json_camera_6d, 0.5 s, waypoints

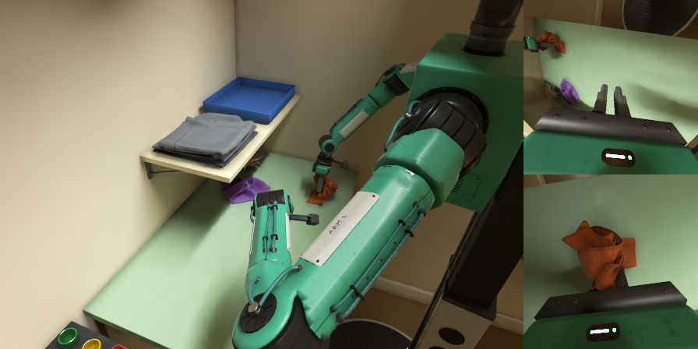R 261 64 1526, -9 91 39, -37 33 -87, 13. L 61 169 967, 17 46 87, -33 86 -39, 13. Base. Camera 953, 2 -83 -56
{"right": {"position": [0.261, 0.064, 1.526], "rotation": [0.923, 0.228, -0.309, -0.372, 0.334, -0.866], "gripper": 0.013}, "left": {"position": [0.061, 0.169, 0.967], "rotation": [0.928, 0.221, -0.299, -0.330, 0.861, -0.386], "gripper": 0.013}, "base": [0.000, 0.000, 0.000]}

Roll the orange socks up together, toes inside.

{"right": {"position": [0.259, 0.071, 1.530], "rotation": [0.923, 0.232, -0.306, -0.384, 0.595, -0.706], "gripper": 0.011}, "left": {"position": [0.060, 0.168, 0.967], "rotation": [0.928, 0.217, -0.302, -0.326, 0.865, -0.381], "gripper": 0.013}, "base": [0.000, 0.000, 0.000]}
